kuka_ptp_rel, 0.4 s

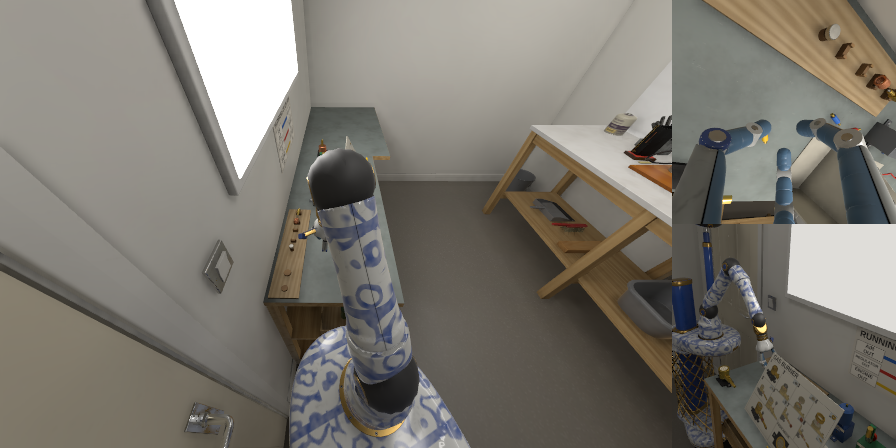R joints -3 29 -15 114 20 23 -1, 541 -78 100, 28 -4 -96, 86 -43 27, 34, tips 0 -25 146, 21 13 146, -22 13 146. Torso joints 583. Base. Camera 14 118 759, 64 -29 -71, -42 -91 0

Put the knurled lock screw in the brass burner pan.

PTP_REL {A1 -0.11, A2 4.23, A3 6.42, A4 -8.53, A5 -10.28, A6 5.86, A7 -24.57}
GRIP(34.2)
